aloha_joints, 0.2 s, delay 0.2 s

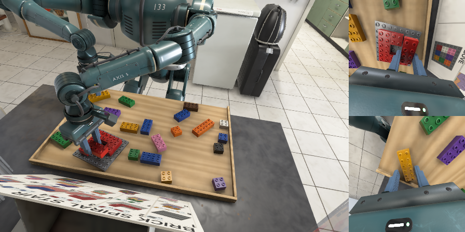R joints 105 44 -115 133 -91 72 -51, 315 -146 59, -1 0 -100, 68 74 0, 41. L joints 94 -3 -109 44 106 -81 -56, 583 4 71, 0 1 -100, 98 -19 0, 31. Torso joints 254. Base. Camera 872 296 549, -71 -13 -69, -25 96 8
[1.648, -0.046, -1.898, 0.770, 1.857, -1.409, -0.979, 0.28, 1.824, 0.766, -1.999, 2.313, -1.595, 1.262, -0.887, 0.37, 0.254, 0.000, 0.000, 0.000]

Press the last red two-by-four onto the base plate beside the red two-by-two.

[1.642, -0.045, -1.899, 0.772, 1.852, -1.401, -0.976, 0.16, 1.824, 0.766, -1.999, 2.312, -1.594, 1.262, -0.888, 0.37, 0.254, 0.000, 0.000, 0.000]
